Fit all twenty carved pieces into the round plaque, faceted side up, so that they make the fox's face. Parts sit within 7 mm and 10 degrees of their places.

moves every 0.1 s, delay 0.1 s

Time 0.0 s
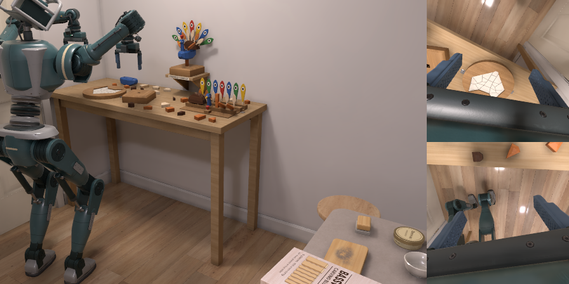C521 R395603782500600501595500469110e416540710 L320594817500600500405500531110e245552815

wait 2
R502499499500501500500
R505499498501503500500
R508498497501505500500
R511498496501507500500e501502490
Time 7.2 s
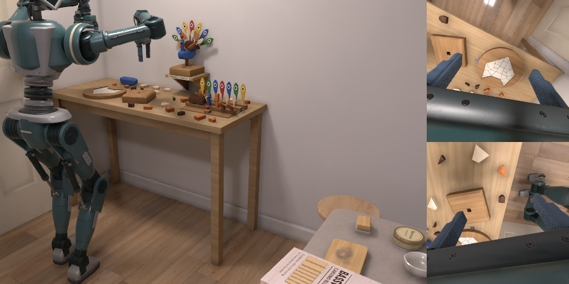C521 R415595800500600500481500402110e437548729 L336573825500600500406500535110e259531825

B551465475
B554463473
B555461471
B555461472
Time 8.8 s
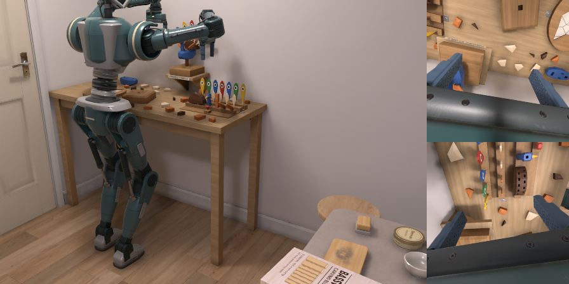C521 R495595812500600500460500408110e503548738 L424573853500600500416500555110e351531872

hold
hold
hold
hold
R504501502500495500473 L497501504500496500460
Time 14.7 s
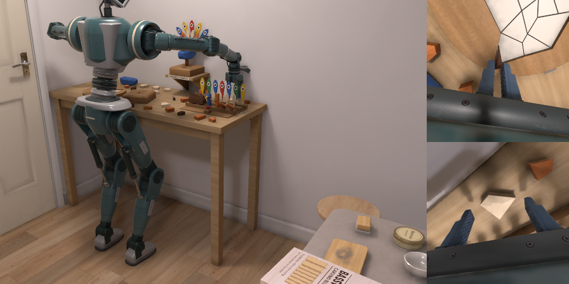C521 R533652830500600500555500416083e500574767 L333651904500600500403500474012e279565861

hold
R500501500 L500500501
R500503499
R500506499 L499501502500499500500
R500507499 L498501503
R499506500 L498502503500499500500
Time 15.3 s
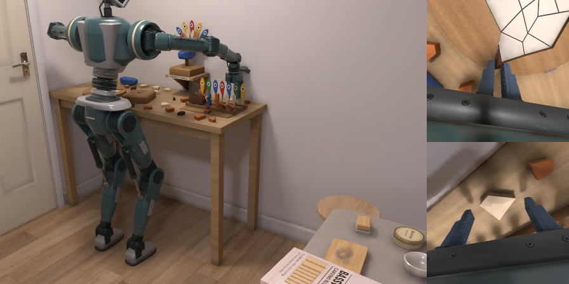C521 R533654830500600500555500416083e500574767 L333651904500600500403500474012e279565861

R500505500 L499503501
R500505500 L500505500
R500506500 L500505500
R500506500 L500505500
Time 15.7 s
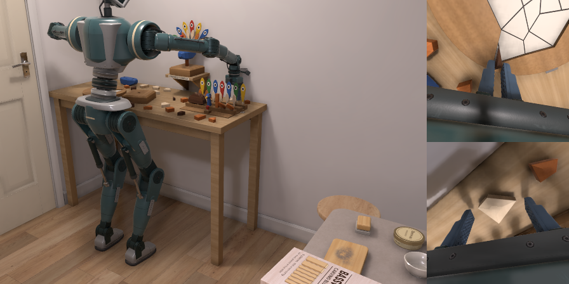C521 R533656830500600500555500416083e499576768 L332652905500600500404500473012e279565862

R500506500 L500506500
R500505500 L500505500
L500503502
hold
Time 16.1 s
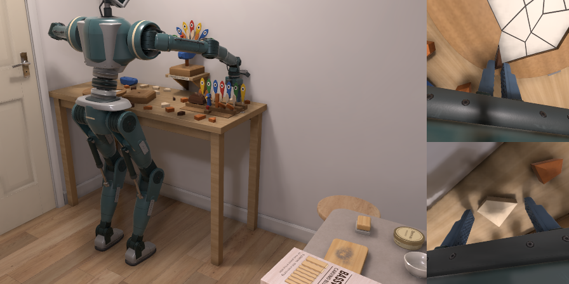C521 R533659830500600500555500416083e499577768 L332655905500600500404500473012e280566862

R500500500 L500500499
hold
hold
hold
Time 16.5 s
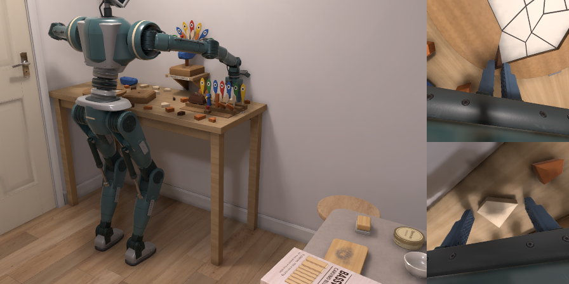C521 R533659830500600500555500416083e499577768 L333655905500600500404500473012e280566862

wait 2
R500500499 L499499501
hold
R500500500500501499500
hold
R499500500500500500500
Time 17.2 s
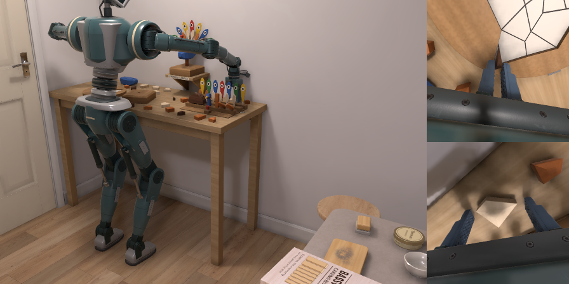C521 R533659830500600500554500416083e499577768 L332655905500600500404500473012e280566862

R499500500500500500477 L500500500500500500508
hold
hold
hold
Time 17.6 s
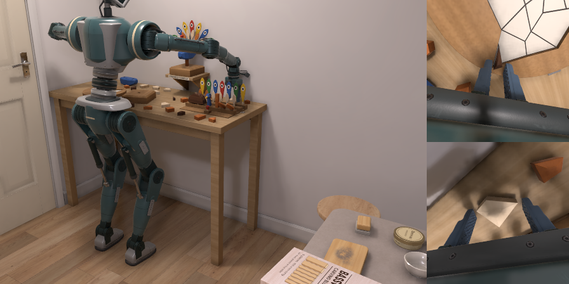C521 R532659830501600500554500416071e499577768 L332655905500600500404500473020e280566862

hold
hold
R500498500
R500492500 L500498500
R500482499 L500495500
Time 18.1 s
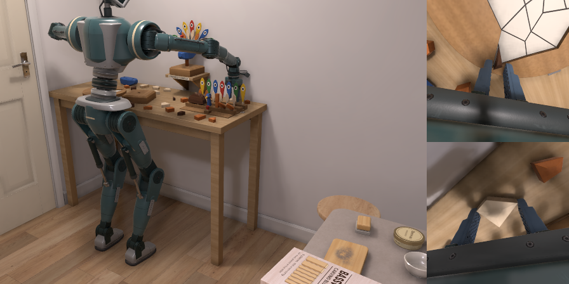C521 R532658830501600500554500416062e499577768 L332655905500600500404500473020e280566862

R496467498 L500491500
R492453495 L500486500
R484447491 L502472499
R476448486 L504457499500501501500
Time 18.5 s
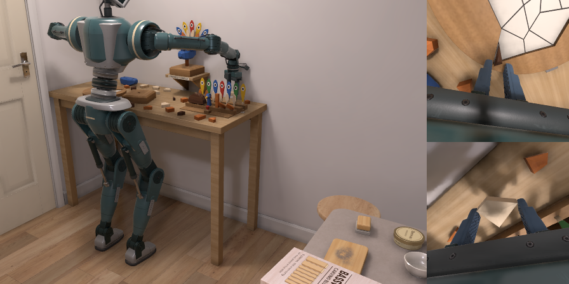C521 R531646829501600500554500416062e502570762 L332651905500600500404500473020e279565861

R467454481 L509447500500502501500
R461461477 L514446500500503500500
R455470474 L520447500500504500500
R450476472 L526449499500505500500
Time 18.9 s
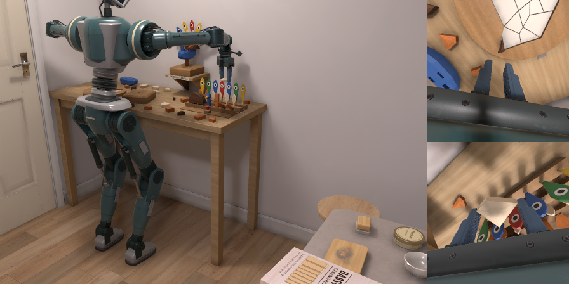C521 R518626821501600500554500416062e505560748 L336631905500600500403500475020e277563859

R448484471e499493471 L533453499500507501500e521485518
R448490470499499502500e498495474 L539457499500508501500e526483521
R448496470e498498477 L544462499500508500500e530481521
R449500471 L547467498500509500500
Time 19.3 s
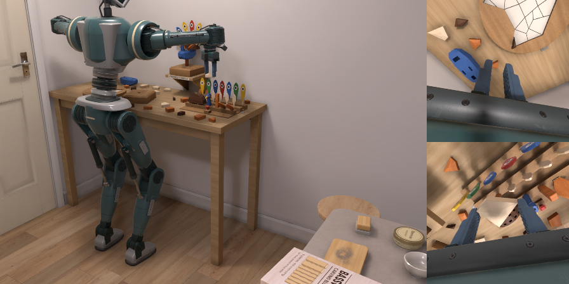C521 R497618810501600500554500416062e504557735 L349610905499600500401499485020e285557866

R457507476 L550473498500510500500
R467513481 L554477498499511500500
R481515489 L556482499499511500500
R492513495 L557486498500511500500
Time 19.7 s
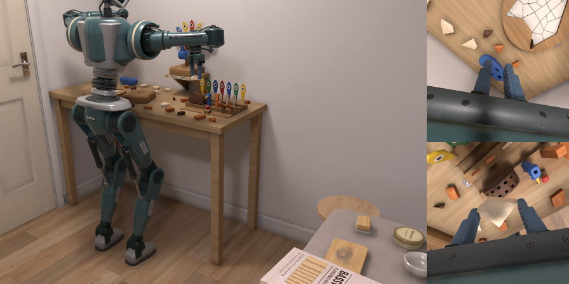C521 R479620799501600500555500416062e504558729 L370597903499600500400499499020e301550874

R497508499 L558490498500509499500
R499503500 L558494498500506499500e552490507
L557498498
L554501498501501500500
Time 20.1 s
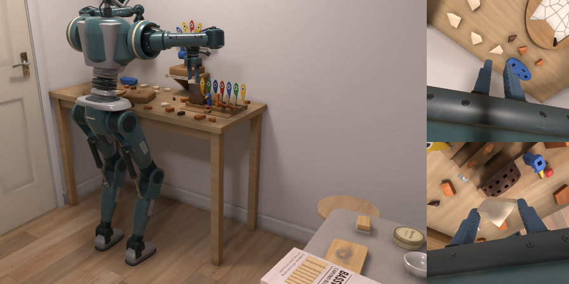C521 R477624798500600500555500416062e504559729 L395593902499600499401500512020e323545879

L545508498
L533513499
L518514500500500499500
L507512500
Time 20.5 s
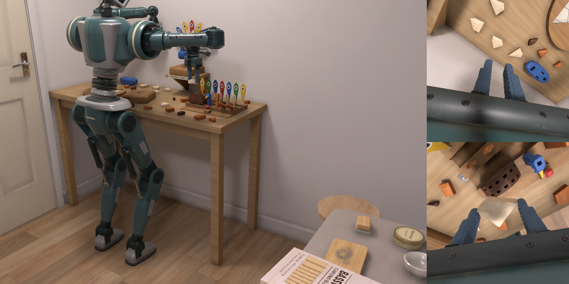C521 R477624798500600500555500416062e504559729 L414595901499600500401499513020e342546879

L501507500
L500503500
hold
hold
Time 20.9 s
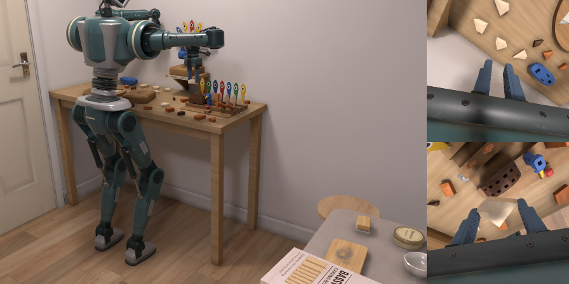C521 R477624798500600500555500416062e504559729 L416599901500600500401500513020e344547879

hold
B500502500
B500506500
B500511500
B500516500
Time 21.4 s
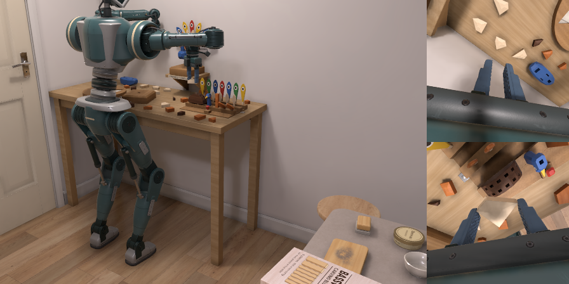C521 R476624799500600500555500416062e503559729 L415599902500600500401500513020e343547880

B500520500
B500523500
B500526499
B500530499
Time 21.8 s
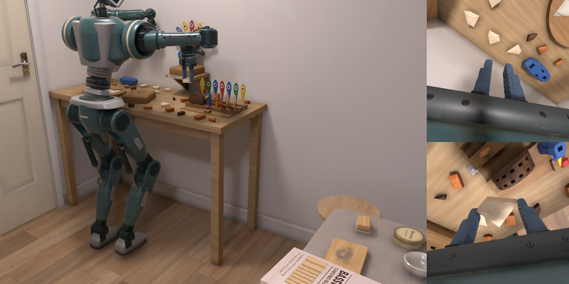C521 R468624804500600500555500416062e496559734 L408599907500600500401500513020e336547884

B500533500
B500535500
B501536500
B501538499
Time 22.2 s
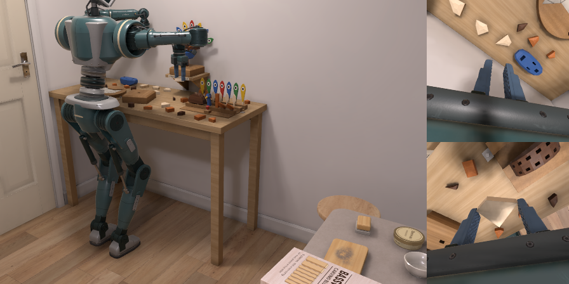C521 R456624811500600500555500416062e485559741 L396599915500600500401500513020e325547892

B500539499
B500539499
R500500500 B500539500
B500538500
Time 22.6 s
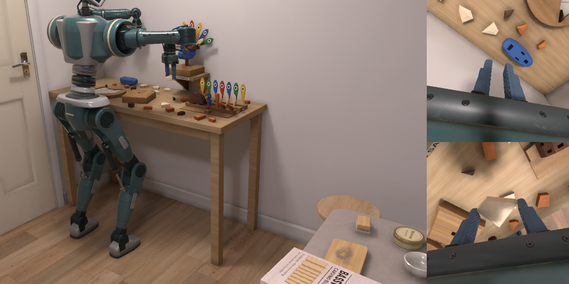C521 R443624820500600500554500416062e471559750 L382599924500600500401500513020e312547901

B500536500
B500534500
B500532500
B500529499
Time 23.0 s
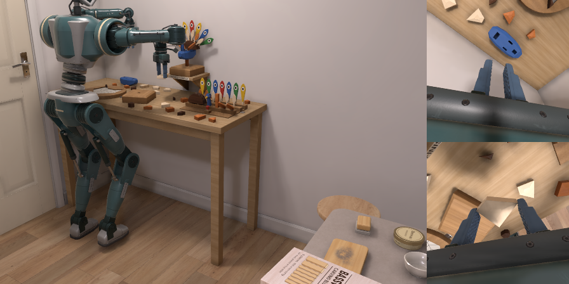C521 R430624829500600500554500416062e459559758 L370599932500600500401500513020e299547909

B500526499
B500523500
B500519500
B500514500
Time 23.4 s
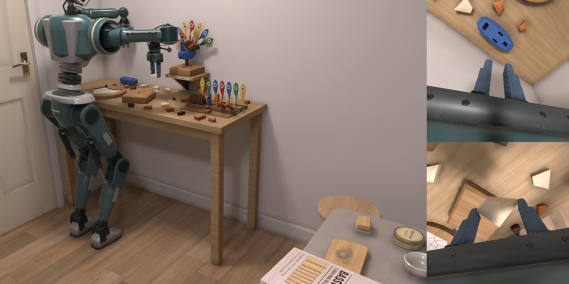C521 R421624835500600500554500416062e449559765 L361599938500600500401500513020e290547916

B500510500
B500505500
hold
hold
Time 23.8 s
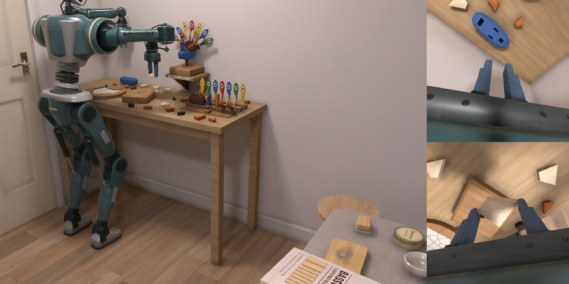C521 R418624837500600500554500416062e445559767 L358599940500600500401500513020e286547918

hold
R500504500e500504500 L500504500e500504500
R500512500e500512500 L500512500e500512500
R500520500e500519500 L500521500e500520500
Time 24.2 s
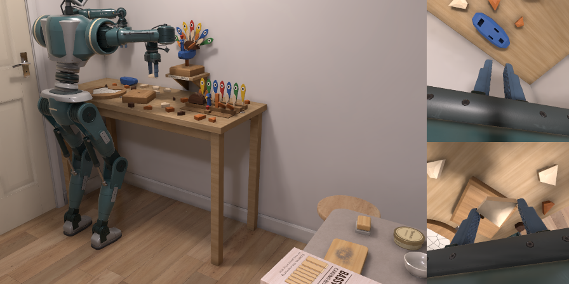C521 R418625836500600500554500416062e445560767 L358600940500600500401500513020e286548918

R500525500e500523500 L500525500e500524500
R500526500e500524501 L500526500e500524500
R500523500e500523500 L500523500e500523500
R500517500e500521500 L500517500e500519500
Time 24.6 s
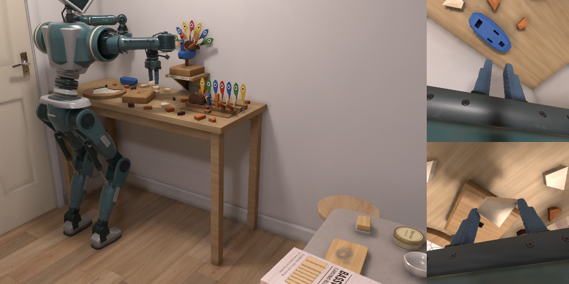C521 R419636836500600500554500416062e445569767 L358611940500600500401500513020e286557918

Re500512500 Le500511500
hold
hold
L500501500
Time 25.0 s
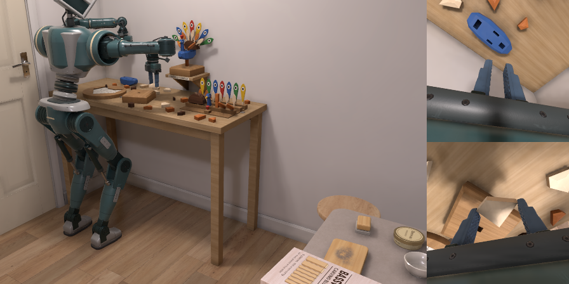C521 R418638836500600500554500416062e445575767 L358613940500600500401500513020e286562918

R500501500
R499501500 L500500500500500500525
R493500503500504500500 L500493500
R485500507500508500500 L500483501500499500500
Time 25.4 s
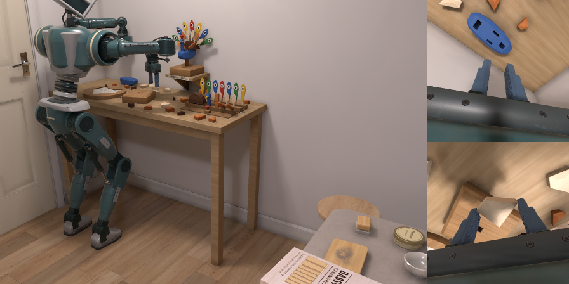C521 R418639837500600500554500416062e445574767 L358613940500600500401500513029e286562918

R470501515500515500500 L499466501500495500500
R456502521500522500500 L497453502500489500500
R447502525500526500500e497494562 L495448504500480500500
R444502526500528500500 L492452505500472500500
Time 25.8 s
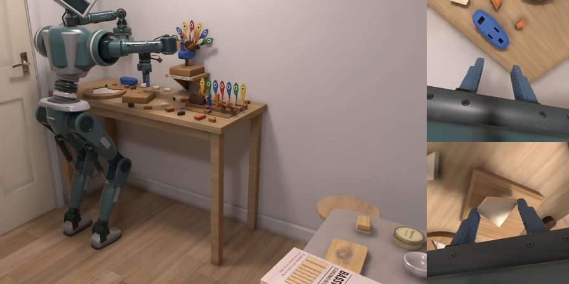C521 R404639844500600500531500405062e446574779 L358598941500600500400500502045e287557917

R444502527500529500500 L491462506500467500500
R443503527500529500500 L491473506500464500500e499483494
R444504527500528500500 L490484507500463501500
R444504528500529500500 L490491507500464501500
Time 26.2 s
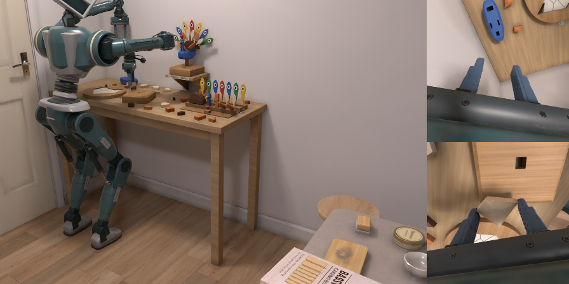C521 R380640855501600499491499400062e441573808 L354583943500600500411500454045e287549914

R444504528501529500500 L491497505500468500500
R444505527501527500500e459503551 L493501504500473500500
R443506527501521500500 L495505503500482500500
R444507528500514500500 L498508502500490500500
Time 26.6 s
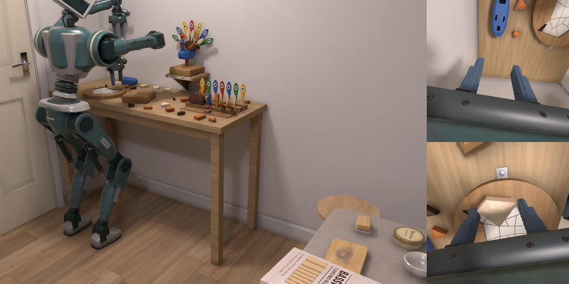C521 R356642867501600499453500412062e425575833 L350582945500600500439500421045e285547913

R444508528500508501500 L499506501
R446510526 L499503500500499500500
R453511523
R461513519501500500500
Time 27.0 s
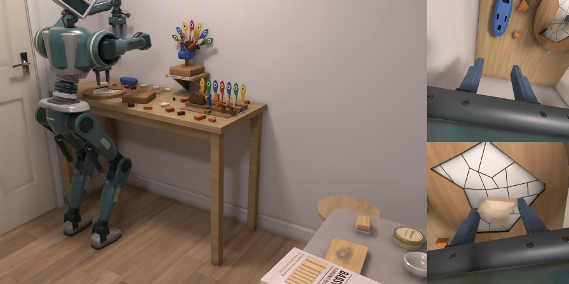C521 R332646878500600499444499417062e404579849 L350584945500600500444500417045e284548914

R475513513 L501500500
R487511507
R496507504
hold
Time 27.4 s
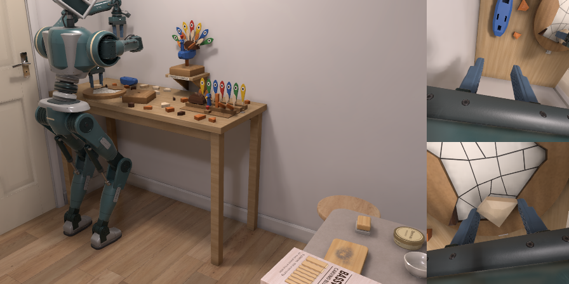C521 R323651883500600499444499417062e391582854 L350584945500600500443500418045e284548914

hold
hold
R500500499501500500500
R499502499
R499504498
